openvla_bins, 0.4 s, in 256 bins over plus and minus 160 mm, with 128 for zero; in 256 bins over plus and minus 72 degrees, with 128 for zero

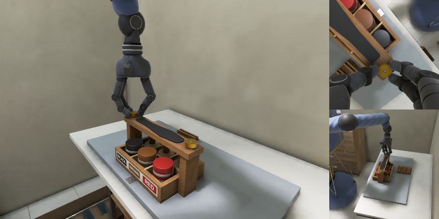R -101 1 621, -2 95 31, -99 -5 9, 19, tips 0 -21 176, 15 20 177, -15 20 177. Base. Camera 376, 3 -95 -31

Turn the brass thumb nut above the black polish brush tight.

128 128 127 126 199 151 6 128 128 128 128 128 128 128 128 128 128 128 128
